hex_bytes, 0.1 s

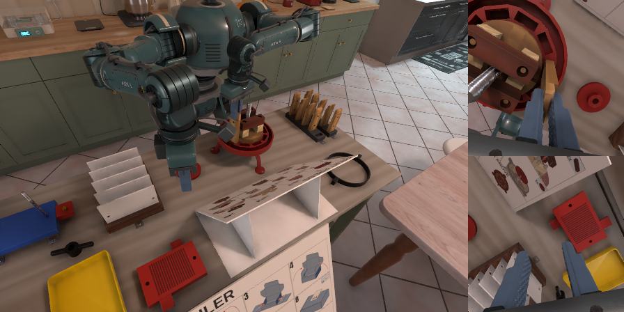R -81 390 314, 0 100 0, 21 0 -98, 36. L 32 455 639, -1 100 0, -65 -1 -76, 8. Base. Camera 677, 4 71 70, 100 -6 0

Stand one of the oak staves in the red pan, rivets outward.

800800800800800800AB58087FC853800800800FF2800800800
